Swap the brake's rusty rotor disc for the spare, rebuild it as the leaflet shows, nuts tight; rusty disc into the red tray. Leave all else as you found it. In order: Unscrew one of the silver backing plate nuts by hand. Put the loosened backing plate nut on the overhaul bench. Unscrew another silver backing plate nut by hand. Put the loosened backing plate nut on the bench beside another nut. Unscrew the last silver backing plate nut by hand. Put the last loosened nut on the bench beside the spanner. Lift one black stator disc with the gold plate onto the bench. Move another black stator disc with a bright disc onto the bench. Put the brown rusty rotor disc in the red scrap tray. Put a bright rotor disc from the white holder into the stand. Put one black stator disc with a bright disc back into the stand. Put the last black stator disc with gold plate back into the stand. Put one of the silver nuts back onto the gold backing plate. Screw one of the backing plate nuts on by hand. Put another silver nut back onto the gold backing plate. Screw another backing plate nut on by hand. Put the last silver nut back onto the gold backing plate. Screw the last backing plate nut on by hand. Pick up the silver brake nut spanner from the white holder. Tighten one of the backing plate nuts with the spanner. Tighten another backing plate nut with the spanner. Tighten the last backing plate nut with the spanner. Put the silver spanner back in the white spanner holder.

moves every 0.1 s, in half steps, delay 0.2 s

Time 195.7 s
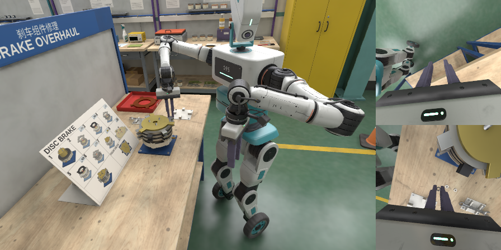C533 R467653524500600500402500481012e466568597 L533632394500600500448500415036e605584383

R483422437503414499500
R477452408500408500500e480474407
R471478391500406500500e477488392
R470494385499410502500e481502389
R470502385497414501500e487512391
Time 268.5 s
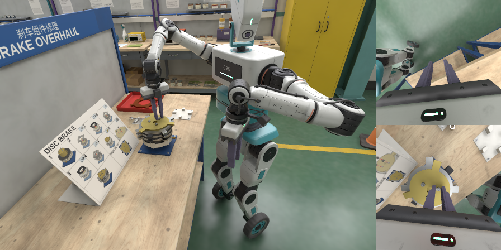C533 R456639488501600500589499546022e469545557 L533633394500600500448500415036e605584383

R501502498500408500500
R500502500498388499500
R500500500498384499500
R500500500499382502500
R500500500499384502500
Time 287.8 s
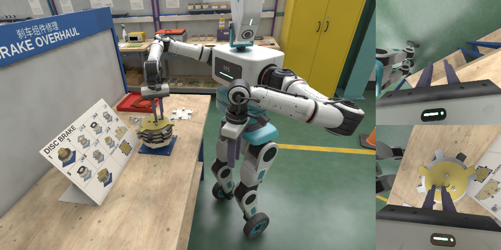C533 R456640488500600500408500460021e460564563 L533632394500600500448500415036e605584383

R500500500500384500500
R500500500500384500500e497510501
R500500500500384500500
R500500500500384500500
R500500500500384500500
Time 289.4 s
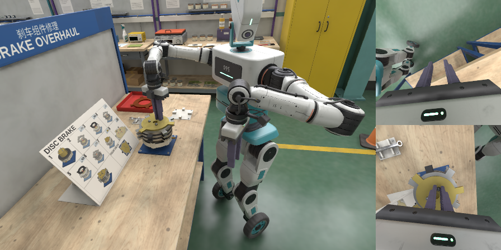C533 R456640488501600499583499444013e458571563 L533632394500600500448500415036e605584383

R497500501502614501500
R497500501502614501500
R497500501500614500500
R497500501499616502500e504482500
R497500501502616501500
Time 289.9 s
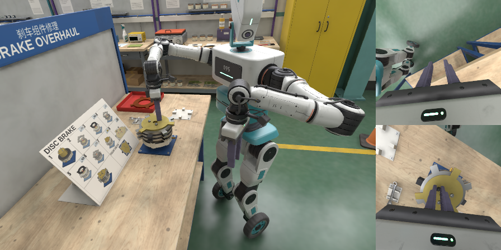C533 R456640488500600500503500400013e459568563 L533633394500600500448500415036e605584383

R497500501502614501500
R497500501500614500500
R499500502499614502500e506480497
R499500502502616501500
R499500502502616501500
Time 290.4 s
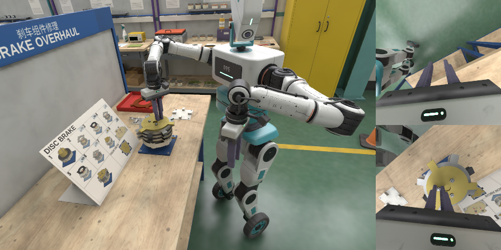C533 R456640488500600500414500448013e460565563 L533633394500600500448500415036e605584383

R499500502500614500500
R499500502500612500500e506480497
R499500502502612501500
R499500502502614501500
R499500502502614501500
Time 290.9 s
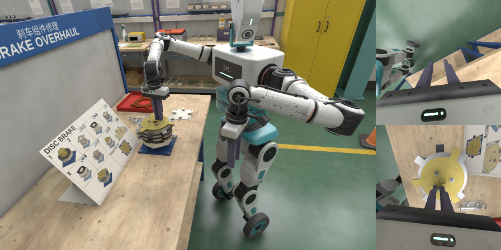C533 R456641488500600500419500559013e462559561 L533632394500600500448500415036e605584383

R499500502500612500500e511476493
R499500502500612500500
R499500502502614501500
R499500502502606501500
R499500502500566500500
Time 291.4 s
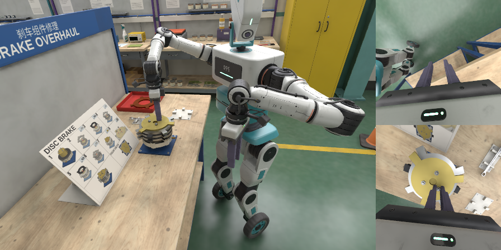C533 R456641488501600500512500599013e464553560 L533633394500600500448500415036e605584383

R500500500500524500500
hold
hold
R500500500500500500510
R500500500500500500507
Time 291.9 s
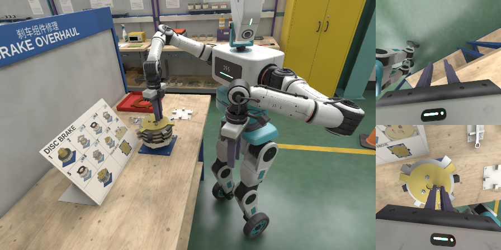C533 R456641488500600500550500587013e465552559 L533632394500600500448500415036e605584383

hold
hold
R500498500
R502482501
R500466504
R489466519500498500500
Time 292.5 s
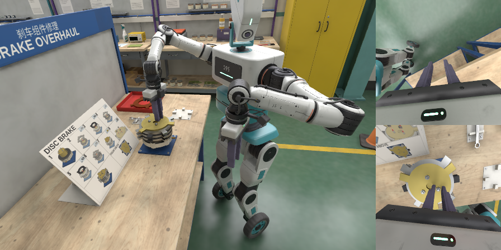C533 R456641488500600500550500587020e465552559 L533632394500600500448500415036e605584383

R478478538500494500500
R466492566500490500500
R453500588501488498500
R446502601501486498500e504512585
R444502604500486500500
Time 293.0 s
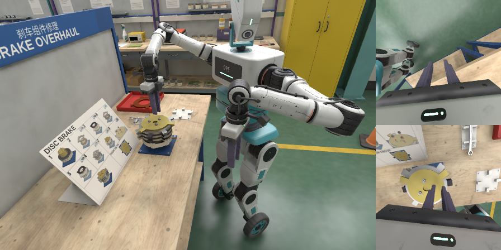C533 R451634496500600500546500589020e466550569 L533633394500600500448500415036e605584383

R446502605502484501500
R446506605502484501500e506544585
R447520603502484501500
R448540597502484501500
R460570574502486501500e503558546
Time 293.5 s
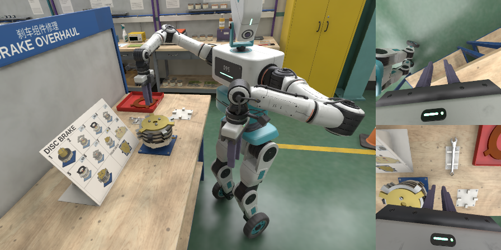C533 R437635525501600500533500594020e468557593 L533632394500600500448500415036e605584383

R474596549500488500500e497556526
R486606524500490500500
R495600509502492501500
R500578500
R501550498499498502500e494530499
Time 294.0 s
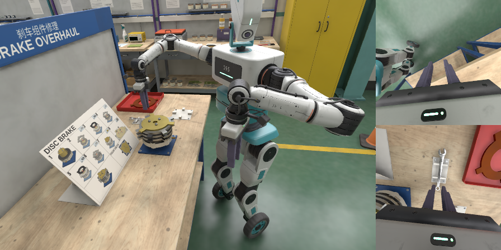C533 R428655542501600500521500598020e468571603 L533632394500600500448500415036e605584383

R500524500e498522503
Re501510505
hold
hold
R499516497
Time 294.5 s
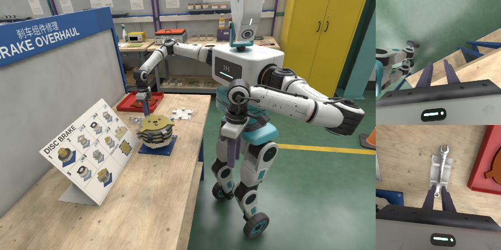C533 R428667543500600500519500598020e467577603 L533633394500600500448500415036e605584383

R500532496
R501534498
R500528500
R500516500
hold
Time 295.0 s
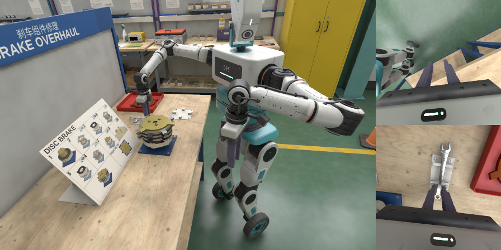C533 R428672542500600500519500598020e466579601 L533633394500600500448500415036e605584383

R500500500
R502500501500500500480
hold
hold
hold
hold
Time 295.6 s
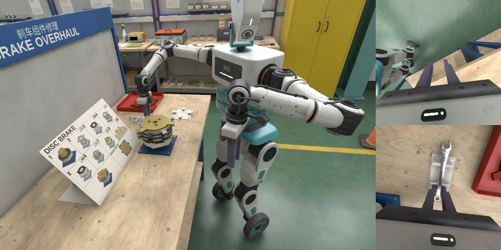C533 R428674542500600500519500598013e466580601 L533632394500600500448500415036e605584383

hold
R500476500500498500500
R504450498500496500500
R519420488500482500500
R537402480500468500500
R547392474500454500500e510462506
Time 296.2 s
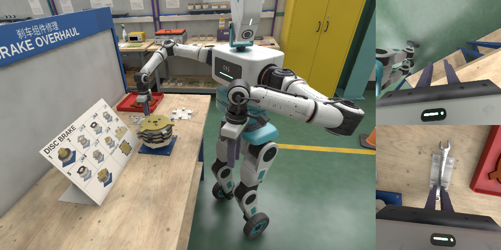C533 R429669542500600500517500599013e467578602 L533632394500600500448500415036e605584383

R548394470501444498500e506458494
R529412461503428499500e495466476
R508434454501412498500e487474462
R485460450500406500500e482484455
R468480451500404500500e481490450
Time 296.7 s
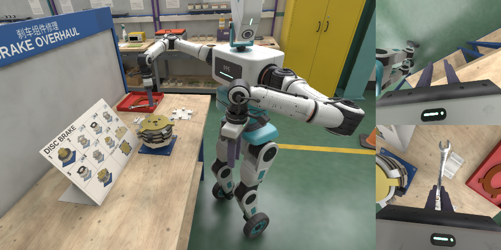C533 R439643534500600501470499596013e469569603 L533632394500600500448500415036e605584383

R459494451500398500500e478500443
R454498448497394501500e479502441
R452500447497392501500
R452500447499392502500
R452500447499392502500
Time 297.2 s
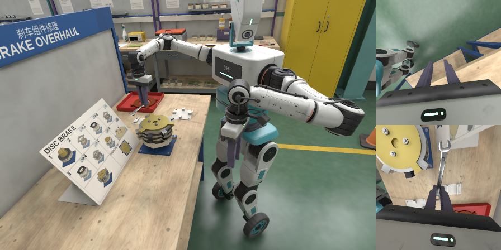C533 R429637519501600500403500523013e462567585 L533632394500600500448500415036e605584383

R451500449499394502500
R455500453499402502500
R464506458499416502500
R477518473499444502500
R486528488499470502500
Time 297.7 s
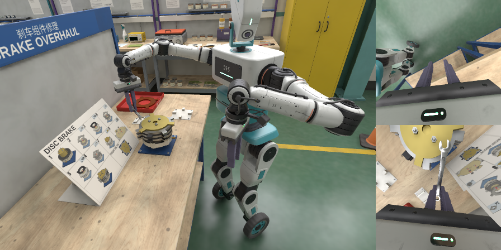C533 R418637507500600500420500440013e459570570 L533633394500600500448500415036e605584383

R495520497
hold
hold
hold
R500500500
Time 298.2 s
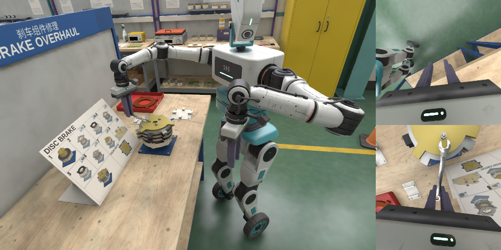C533 R414642503499600500440500420013e458573565 L533632394500600500448500415036e605584383

R501502498499498497500
R505504496
R509504496
R512502495
R511500497e502488501
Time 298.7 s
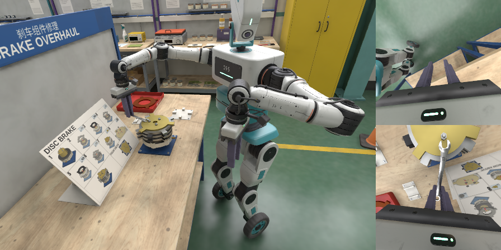C533 R415642503500600500440500420013e458574564 L533633394500600500448500415036e605584383

R513500494e501490498
R513498494
R512498495
R508500498
R505500499
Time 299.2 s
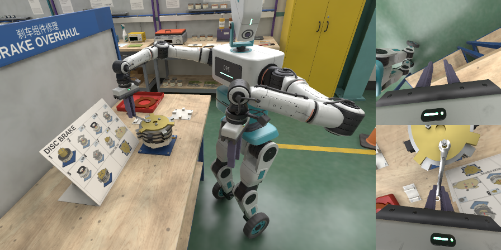C533 R418642502500600500441500420013e458572565 L533632394500600500448500415036e605584383

hold
hold
R506498506500508500500
R511498513500516500500
R520498521500526500500
R525500524501532498500
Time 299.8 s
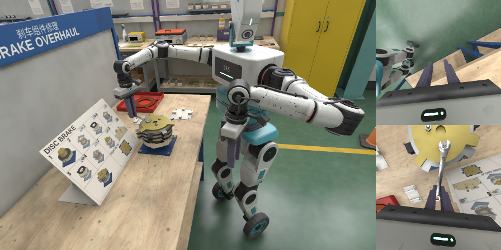C533 R419642502500600500439500421013e458572566 L533633394500600500448500415036e605584383

R529500526499536497500
R533500526499538497500
R535500523499538497500
R535502520499536497500
R537502517499536497500
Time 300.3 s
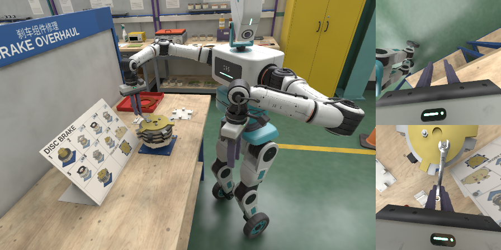C533 R426642509499600500416499446013e459570578 L533633394500600500448500415036e605584383

R539500516501538498500
R541500512502538497500
R542502511500538496500
R544502507499538497500
R544502505499538497500
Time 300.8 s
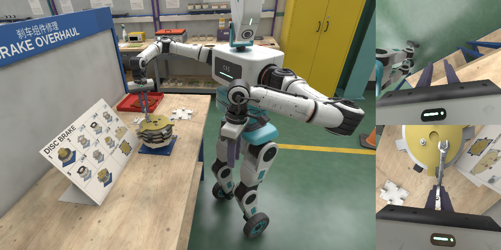C533 R434642513499600500404499473013e461569583 L533632394500600500448500415036e605584383

R543502502499536497500e505488507
R542502499499536497500
R544500496500538496500
R546500492500540496500
R545500489499540497500
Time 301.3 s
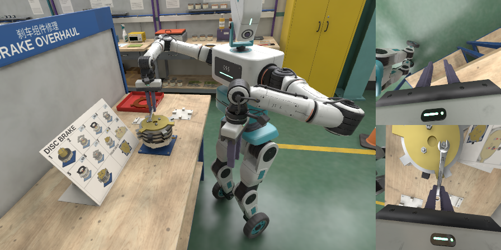C533 R445642514499600499400499507013e462567587 L533632394500600500448500415036e605584383

R545500487499538497500
R544500484499538497500
R544500479499540497500
R544500477499540497500
R540500475499538497500
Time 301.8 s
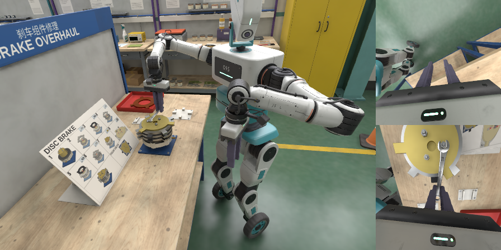C533 R456642512499600500410499544013e462565586 L533632394500600500448500415036e605584383

R536500474498534496500
R530500476498530496500
R524500479498522496500
R517500482498516496500e502490485
R512500486e502492489
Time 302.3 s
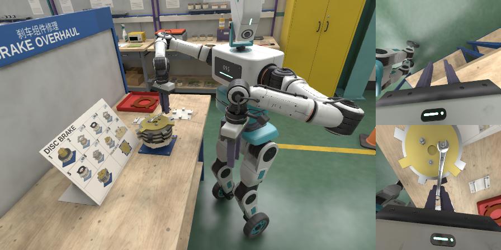C533 R463642508499600500425499566013e462563581 L533632394500600500448500415036e605584383

hold
hold
hold
R499498497499494497500
R493498505499484497500
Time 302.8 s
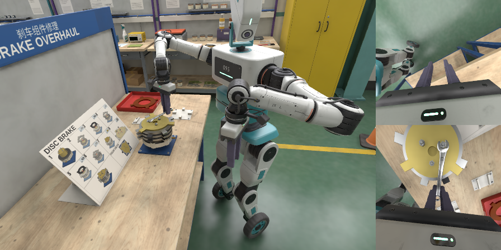C533 R464642506499600500429499570013e462562580 L533632394500600500448500415036e605584383

R493498519498484499500
R495498529499484502500
R484498535499476502500
R467496536500464500500
R443496534502448501500
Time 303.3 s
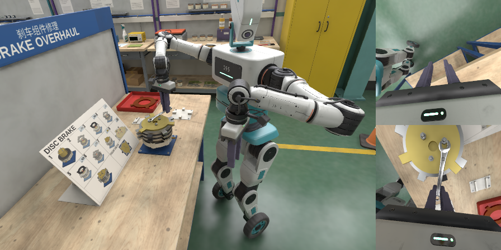C533 R463642511500600499420500561013e463564585 L533632394500600500448500415036e605584383

R422498527502434501500
R409502514500424500500
R404500502500420500500e493508484
R413498494501426503500
R428498488501438503500
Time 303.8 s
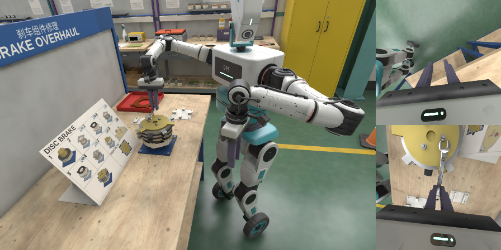C533 R444642518501600499400501508013e463568591 L533632394500600500448500415036e605584383

R449500489499456502500
R467500493499472502500
R484500495499486502500
hold
hold
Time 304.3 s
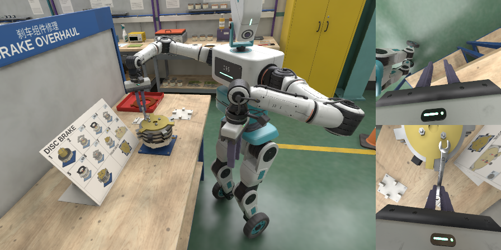C533 R429642516501600500406501465013e461570584 L533632394500600500448500415036e605584383

hold
hold
R504500498
R508504498500502500500
R507504495
R507502492
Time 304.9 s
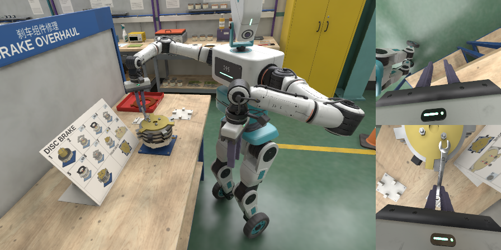C533 R429642516500600500407500464013e461570584 L533632394500600500448500415036e605584383

R508500491
R508500491
R508498491
R508498491
R508500491
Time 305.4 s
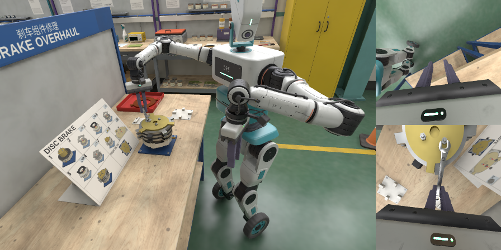C533 R431642514500600500406500465013e461570583 L533632394500600500448500415036e605584383

R506500494
R502500497
hold
hold
R511498502500508500500
R520498505500518500500
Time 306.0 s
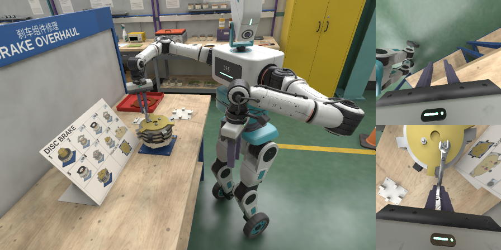C533 R432642512500600500406500465013e460570581 L533632394500600500448500415036e605584383

R528500507498526499500
R542500511499536497500
R552500510500542496500
R554500506500542496500e506488510
R552500502501538494500
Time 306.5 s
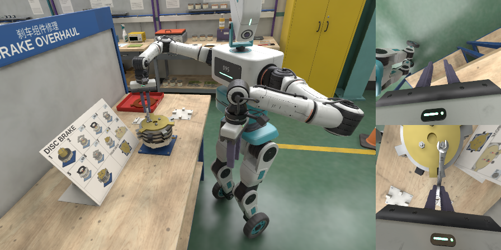C533 R438642514498600499401498488013e461569586 L533633394500600500448500415036e605584383

R548500500501534494500
R540500498500526496500
R533502498499518495500
hold
R520500498
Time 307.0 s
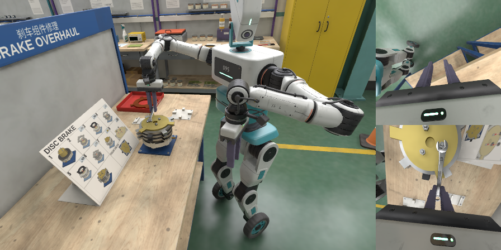C533 R445642514497600500401497512013e462567587 L533633394500600500448500415036e605584383

hold
R518500497500504496500
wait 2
R505500499500492496500
R495500501500482496500
R489498512500486496500
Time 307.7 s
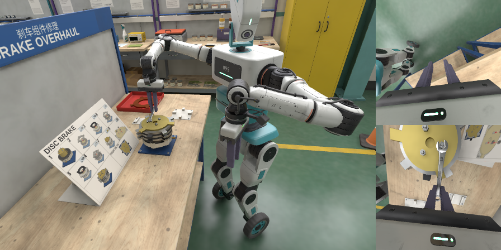C533 R445642514498600500401498514013e462567587 L533633394500600500448500415036e605584383

R482496522501486498500
R467496520500476500500
R452496511499464502500
R435498492499448502500
R422500475500434500500
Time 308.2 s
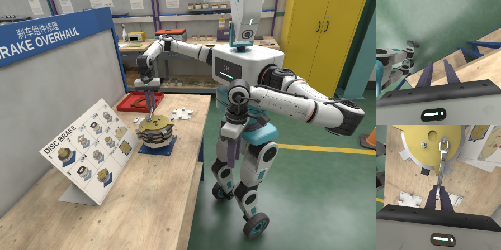C533 R441642517501600500400501497012e463569589 L533632394500600500448500415036e605584383

R418502457500424500500
R423500446499420502500e486502416
R435500441498426503500e491504416
R447498444498436503500
R464500458499454502500
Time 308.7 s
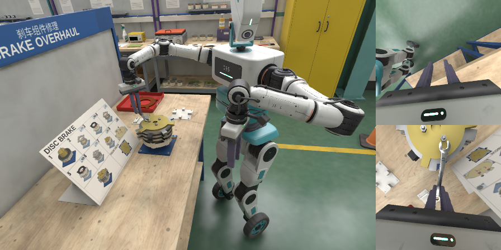C533 R421642510502600500420502439012e459571574 L533632394500600500448500415036e605584383

R478498474499472502500
hold
R498498496499496502500
R498500499
hold
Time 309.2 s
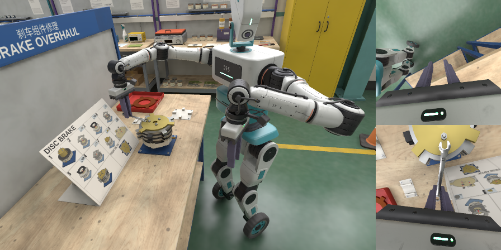C533 R413642501501600500448500415012e458573560 L533633394500600500448500415036e605584383

hold
R505502503500504500500
R510504503500506500500
R510502503500506500500
R510500499
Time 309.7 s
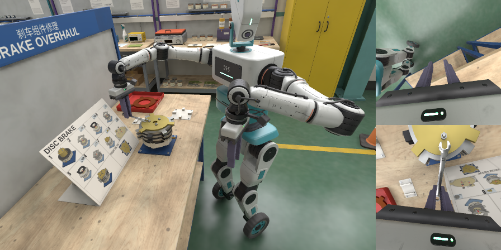C533 R413642501500600500447500415012e458573561 L533633394500600500448500415036e605584383

R511500497
R511500497
R515502495501498498500
R513500494
R512500495
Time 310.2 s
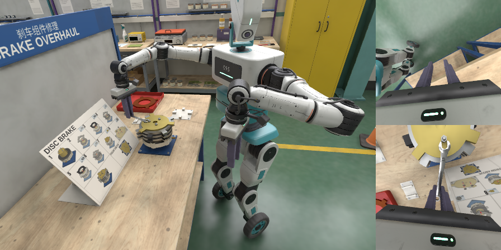C533 R415642501500600500445500417012e458573563 L533632394500600500448500415036e605584383

R508500498
R504500500500502500500
hold
hold
R504500505500506500500
